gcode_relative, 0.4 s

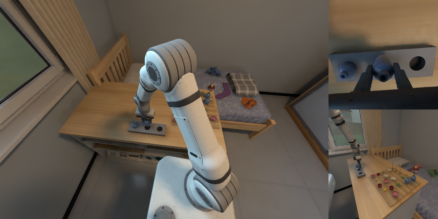R 386 352 85, 0 0 -100, 6 -100 0, 39. Base. Camera -2 163 757, 60 11 -79, 17 -98 0

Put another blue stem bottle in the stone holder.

G91 G1 X-14.7 Y1.3 Z-9.4 A0.0 B0.0 C0.0 S0.0
